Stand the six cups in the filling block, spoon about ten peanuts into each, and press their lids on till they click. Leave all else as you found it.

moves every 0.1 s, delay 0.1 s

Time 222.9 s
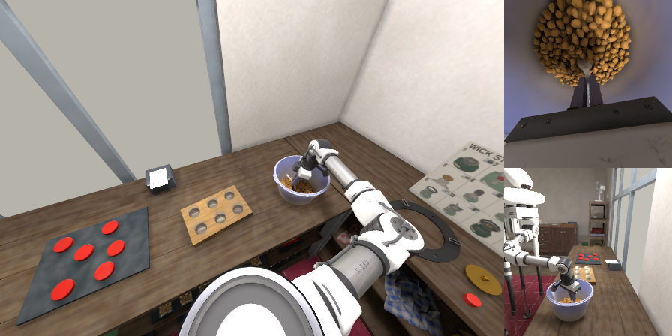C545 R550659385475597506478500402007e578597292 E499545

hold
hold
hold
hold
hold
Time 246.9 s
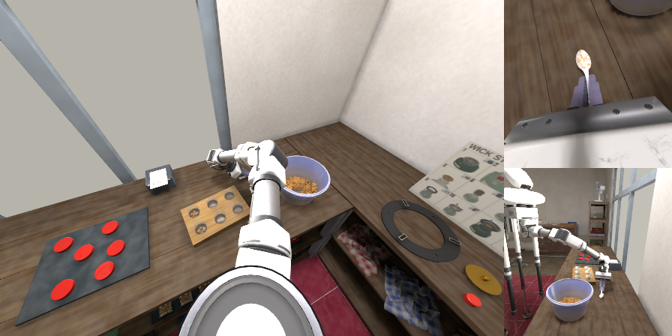C545 R497671408567572521530500405006e511581340 E499545

R501502500500500499500e500505500
hold
hold
hold
hold
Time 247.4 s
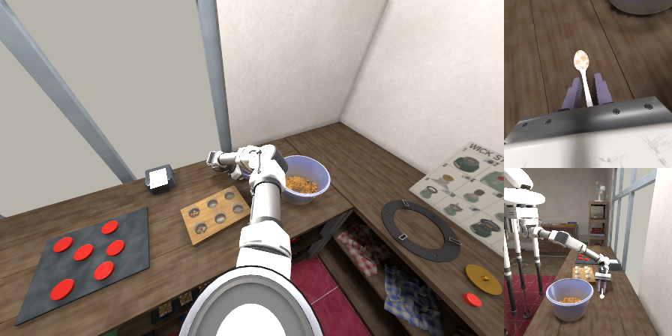C545 R498672408568571521530500404030e512584340 E499545

hold
hold
R499492500500500501510
R498485500499500502500
R494482499498500508500
R489484497496500514500
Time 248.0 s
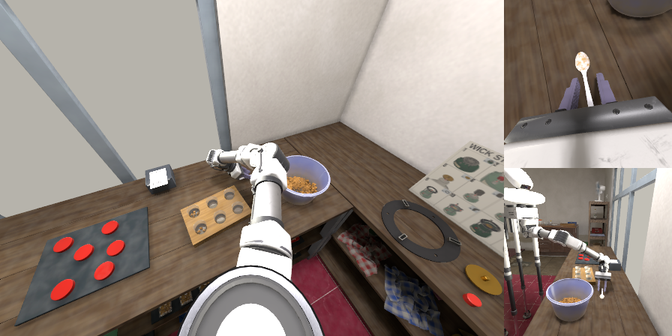C545 R497668408566572520530500405040e515580340 E499545

R487488496495500517500
R486492496494500517500
R488496496495500514500
R492497497497500510500
R495498499499500506500
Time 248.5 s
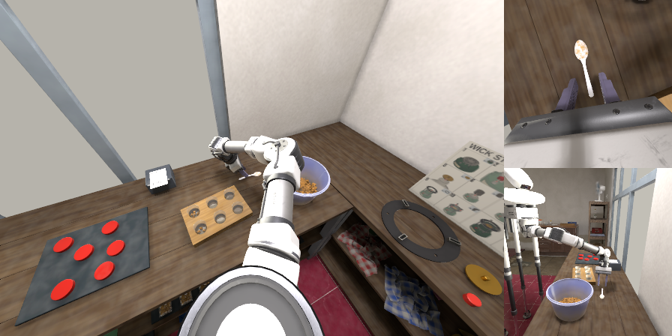C545 R491663406545588514530500405040e523577338 E499545

R498499500499500503500
hold
hold
hold
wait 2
R503503501501500496500
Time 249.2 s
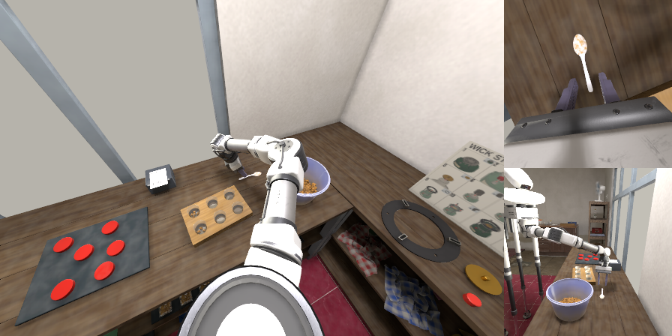C545 R490662406540591513530500405040e525577338 E499545

R507506503503499492500
R510510505504498488500
R512512507505498486500
R511514506505499486500
R510513504504499487500
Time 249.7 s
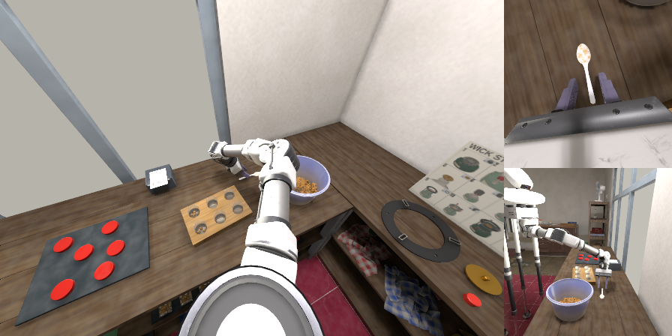C545 R494667408555581519532500405040e519578339 E499545

R508511503503500489500
R506509502503500492500
R503506501
R502503500501500498493
hold
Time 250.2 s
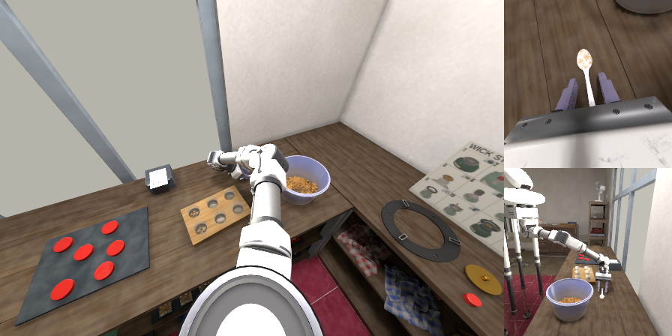C545 R497672409566571523532500405040e512583340 E499545

hold
hold
R500500500500500500493
hold
R500500500500500500493
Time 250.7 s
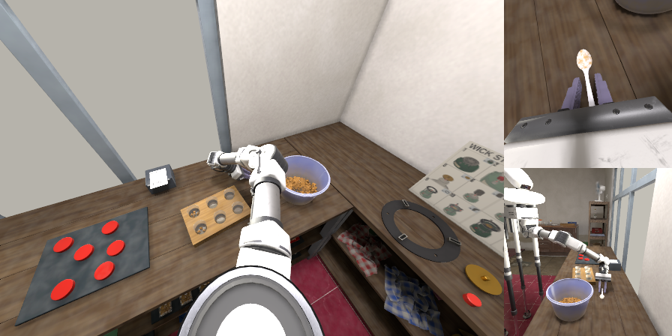C545 R497672409567571523532500405026e512584340 E499545

hold
R500500500500500500493
hold
R500500500500500500496
hold
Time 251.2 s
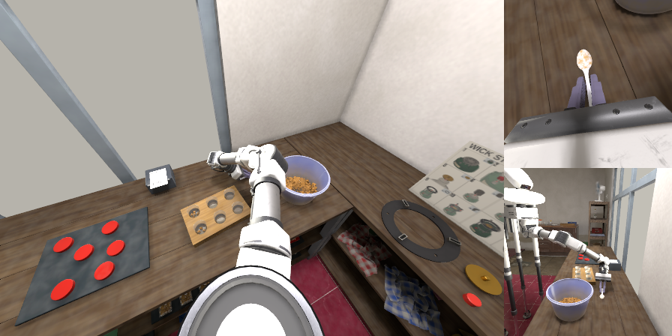C545 R497672409567571523532500405008e512584340 E499545

R500500500500500500497
hold
hold
hold
R500492500
R500483500
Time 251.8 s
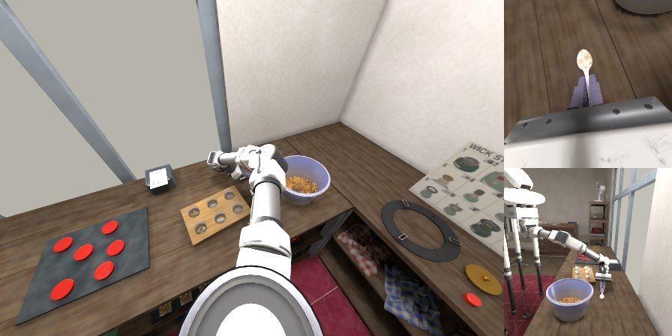C545 R497671409567571523532500405007e512583340 E499545

R502473500500501501500
R504466498499502503500
R509458495498505508500
R513455492497508511500
R517453491496510513500
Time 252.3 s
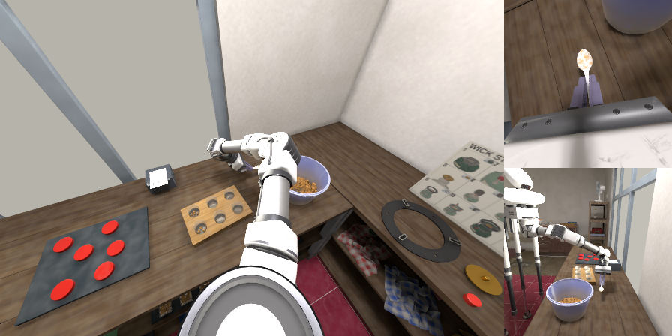C545 R500655408562576519528501404007e519573339 E499545

R518453490496511514500
R520454489497511515500
R522455488498511515500
R526457487498511515500
R529460486499510515500e539485475
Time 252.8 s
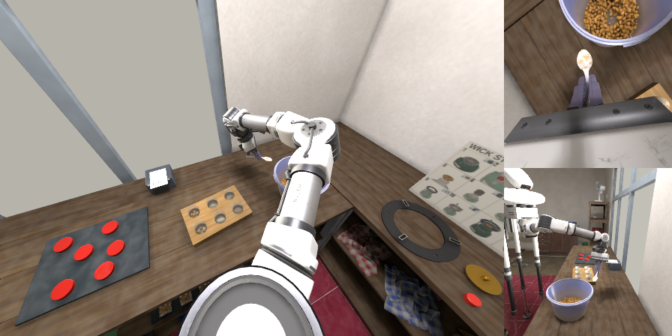C545 R510631402543590505509501400007e537558330 E499545

R533466484499510515500
R537472483500511515500
R541482481500511515500
R544492480501511515500
R541502482501510514500
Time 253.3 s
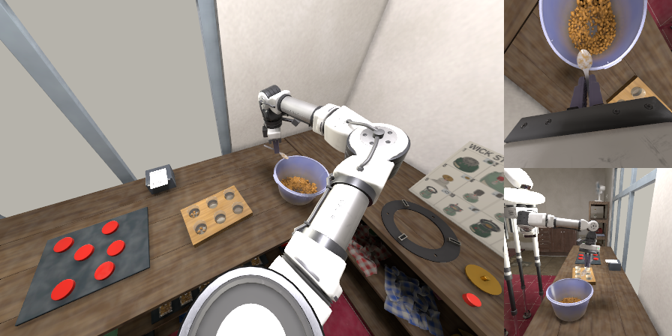C545 R529616393517599499490500401007e558552315 E499545

R535508485502508512500
R524509490501506508500
R516507493500504505500
R508504497
R504502499500501501500
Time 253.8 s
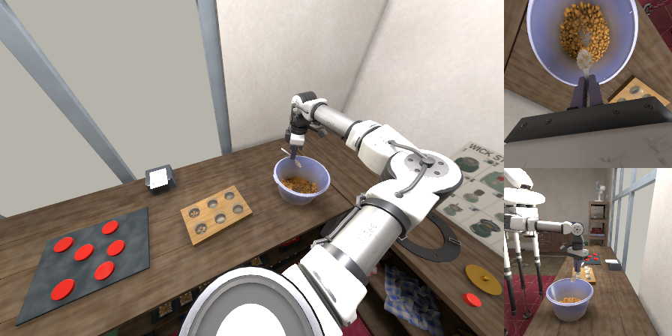C545 R543619387501600500478500402007e571557301 E499545

R500501500
hold
hold
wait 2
R501501499501498504500
R502502499501496508500
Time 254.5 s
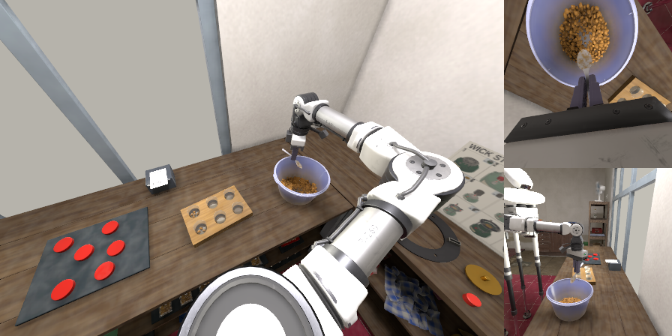C545 R543620387500600500478500402007e573558300 E499545

R504503498501494512500
R504503497501492514500
R505503496501491516500
R505504496501491516500
R504505496502491516500
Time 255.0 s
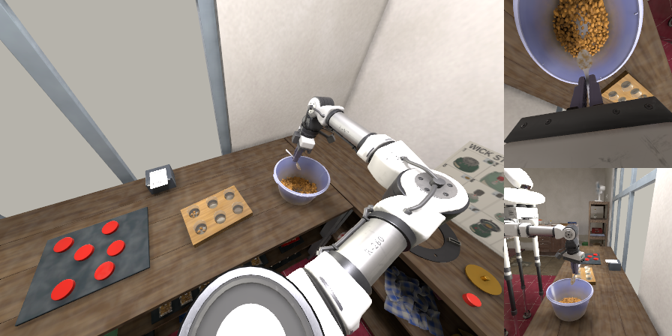C545 R545621385479598500490498401007e577566296 E499545

R504507496501491516500
R503513496501492516500
R502522497501493516500
R501532497500495512500
R499538499500497507500
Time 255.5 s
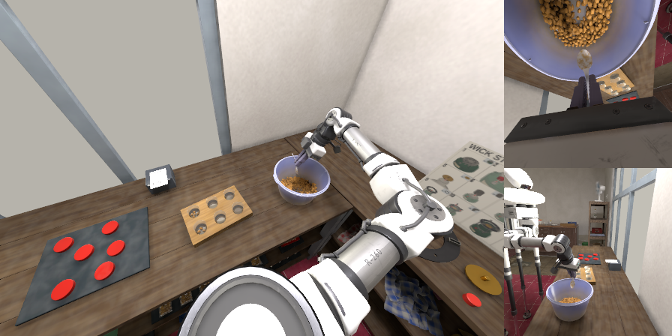C545 R547627384452588497505500400007e579579294 E499545

R497538500500499503500
R498535500500500502500
R499531499
R500528500
R501525500500500499500
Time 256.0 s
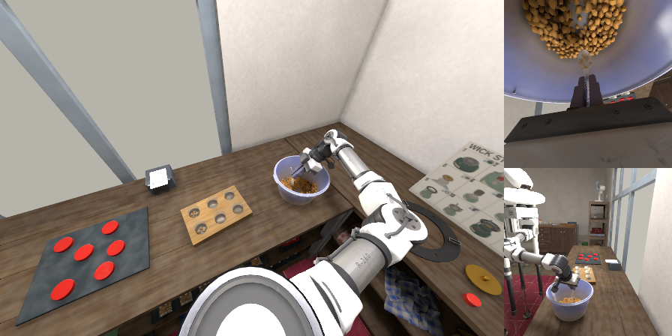C545 R546645383445584496508500400007e577591295 E499545

R503521500500500497500
R504516501501501492500
R504512501501500488500
R503508500501500484500
R501506500501500483500
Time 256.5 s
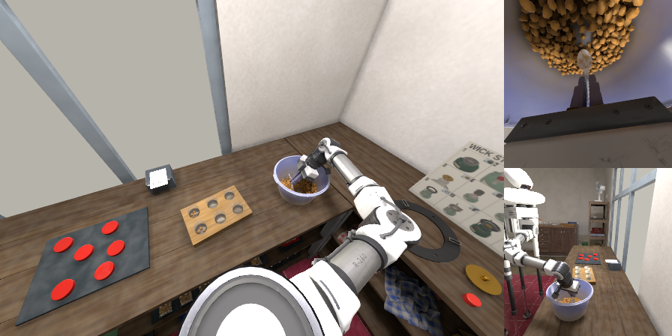C545 R548656383454589497508500400007e577593295 E499545

R501503500501500486500
R501502500501500491500
R501501500501500495500
hold
R500500500500500499500
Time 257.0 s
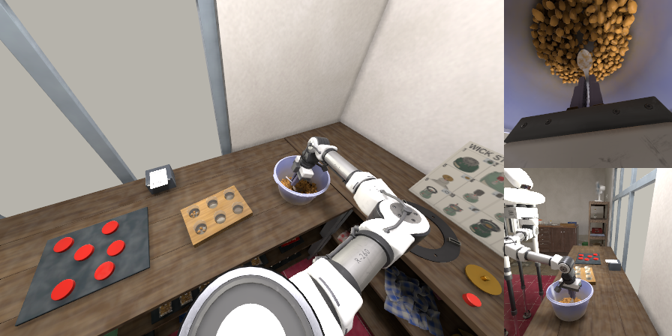C545 R548658383473596498508500400007e578588296 E499545

hold
hold
hold
hold
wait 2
R501500500
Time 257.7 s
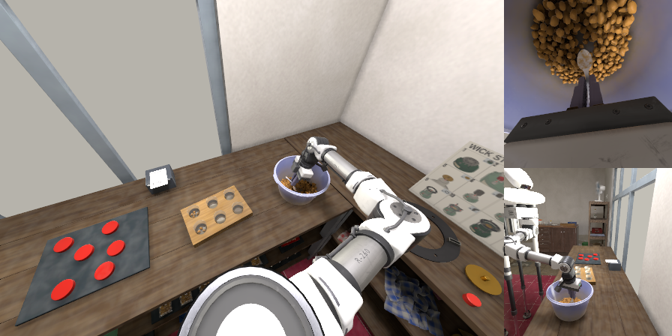C545 R548658383474597498508500400007e578588296 E499545

R502501501
R503502501
R503502500
R503502500
R503502500
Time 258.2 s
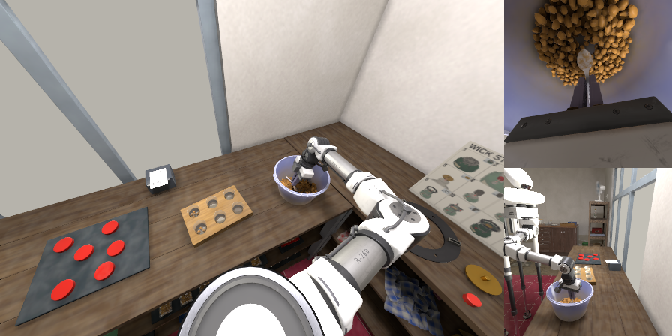C545 R549658383474597498508500400007e578588296 E499545

R503502500
R503502500
R503502500
R503502500
R500500500
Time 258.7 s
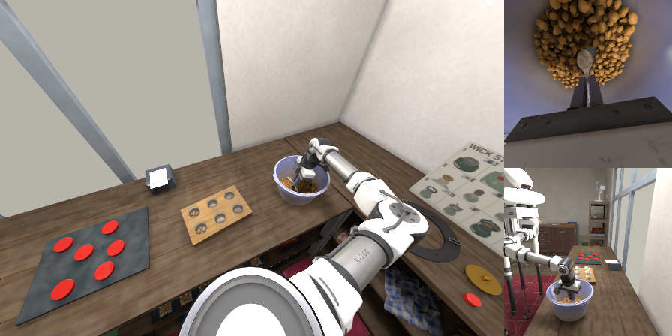C545 R551659384474597498508500400007e578588296 E499545

hold
hold
hold
hold
hold
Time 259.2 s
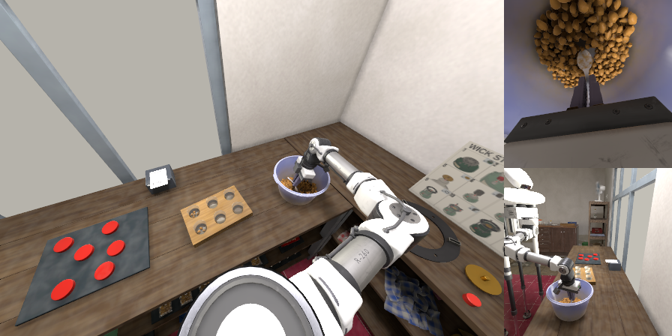C545 R551659383474597498508500400007e578588296 E499545

hold
hold
hold
hold
hold
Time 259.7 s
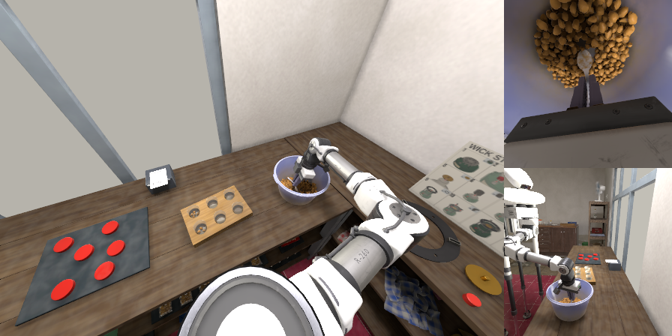C545 R551659383474597498508500400007e578588296 E499545

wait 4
R502501500500501496500
R505501501500501491500
R507502501501500486500
R510504501502500483500
R511506501502500481500
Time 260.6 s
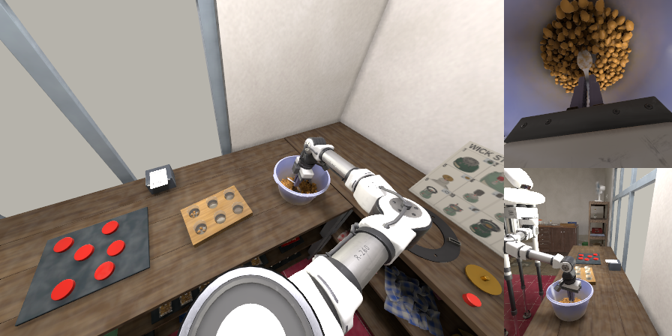C545 R553660384488599499507500400007e577585297 E499545

R512506502501500481500
R513505502501500481500
R515502501501500482500
R511493501501500484500
R507484501501501487500
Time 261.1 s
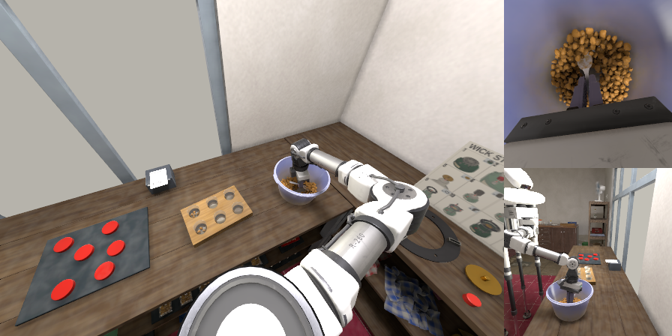C545 R560662384521598501507500400007e575578301 E499545

R502479500501502489500
R500476499501503490500
R498473499500506491500
R496470499500509492500
R493468499499510493500
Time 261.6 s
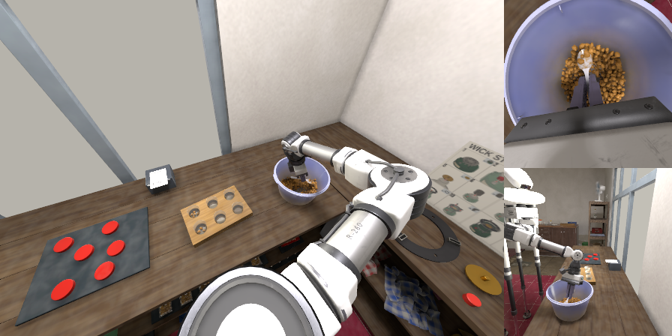C545 R560650384539592501500501400007e572568304 E499545

R492467499499511493500
R492466500499511493500
R493468500499510493500
R494475500499508494500
R495483500499505496500
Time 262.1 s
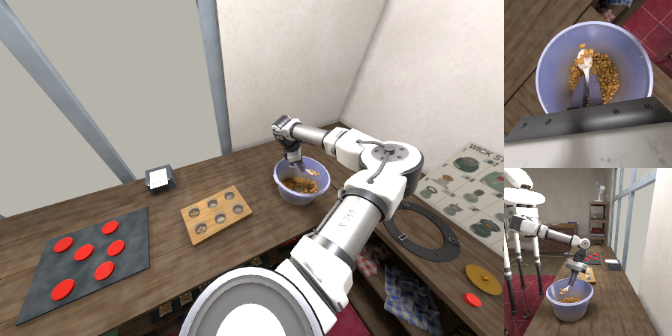C545 R556633384550586491482501402007e565559310 E499545

R498491500499503498500
R499496501
hold
R500500500
hold
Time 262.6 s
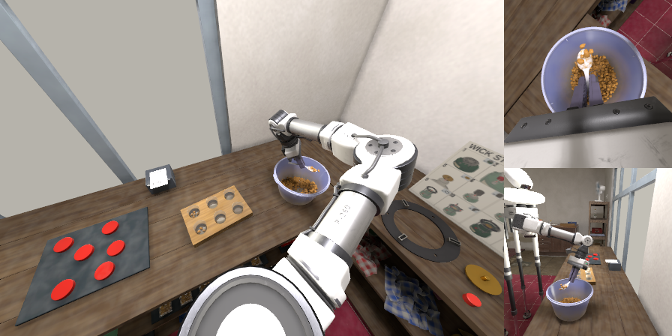C545 R555629384552585488478500403007e563556312 E499545

hold
hold
hold
R494500499500499500500
R486500499500497500500
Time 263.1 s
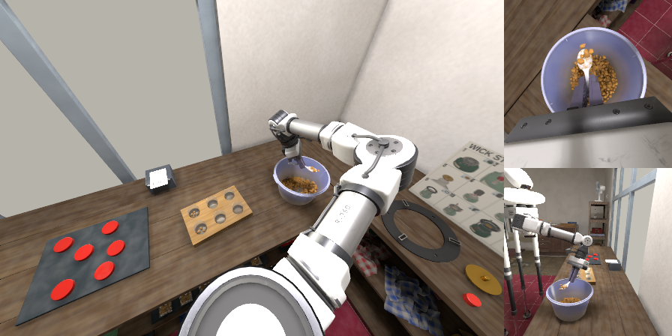C545 R555629384552585488478500402007e563556312 E499545

R476499498500495500500
R468499497500493500500
R460499496500491500500
R454499495500489500500e490499509
R451500494500489500500
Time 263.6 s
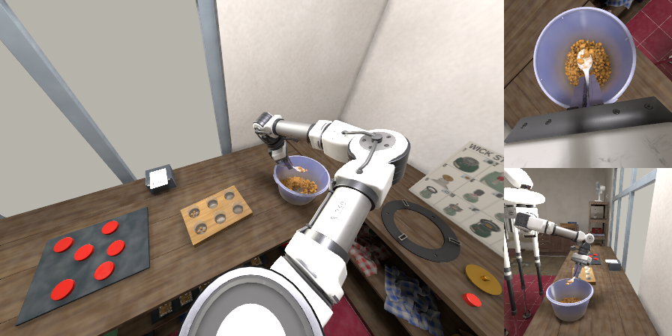C545 R539629382553585495490500400007e560555314 E499545

R450501492500488500500
R450501491500488500500
R450502490500488500500
R450503488500489500500
R451504487500489500500
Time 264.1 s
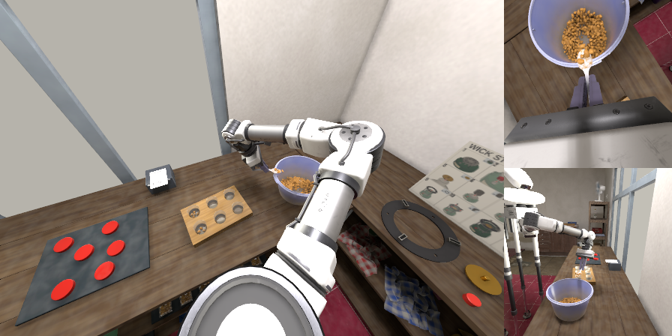C545 R513630377553585507512500401007e552554320 E499545

R451504486500489500500
R451505485500488500500
R452505484500488500500e477506515
R453506483500488500500
R453506481500489500500
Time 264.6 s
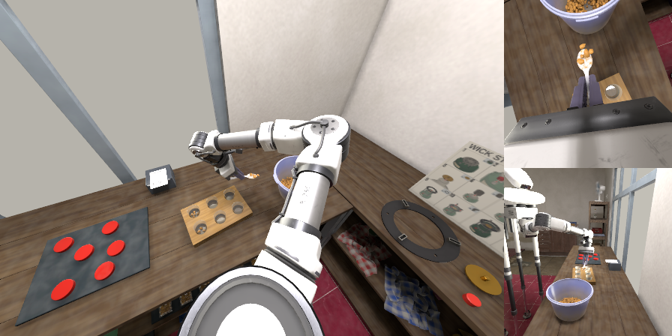C545 R488632369551584518533500405007e540555328 E499545

R453507480500489500500
R453508479500488500500
R454509479500488500500
R455509477500489501500
R456509476500489501500
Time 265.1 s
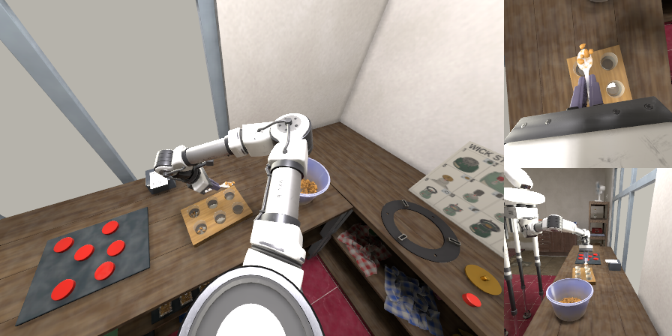C545 R463636359546584528552500414007e523558335 E499545

R456510475500488500500e460501507
R457511474500488500500e456495504
R457510473500488500500
R458511472500488500500
R460512472500489500500
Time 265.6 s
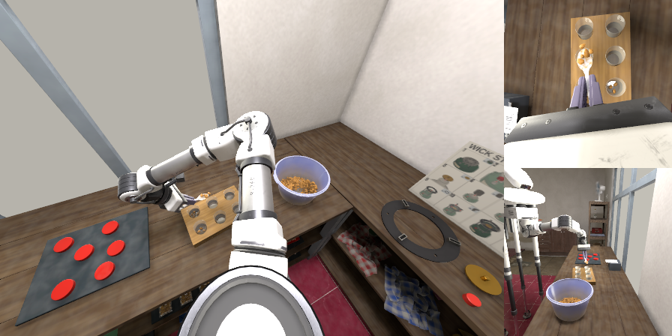C545 R440641345539584538569500427007e502559339 E499545

R464512474499490500500
R473515481499491501500
R482519489498493502500
R494522500497496503500
R503520507495499505500
